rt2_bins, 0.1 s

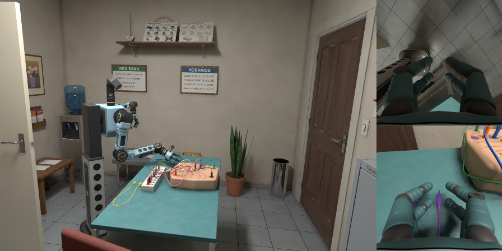R 458 -398 37, 56 -71 -43, -78 -62 0, 23, tips 18 -20 131, 19 20 131, -19 20 131, -19 -20 131. L 372 319 206, 0 10 -100, 100 -1 0, 24, tips 19 20 131, 19 -20 131, -19 -20 131, -19 21 132. Base. Camera -598 -1904 693, 59 79 -19, 80 -59 2

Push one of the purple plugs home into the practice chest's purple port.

0 129 128 126 128 128 128 203 128 128 128 128 128 128 128 128 128 128 128 128 128 128 128 128 128 128 201 128 128 128 128 128 128 128 128 128 128 128 128 128 128 128
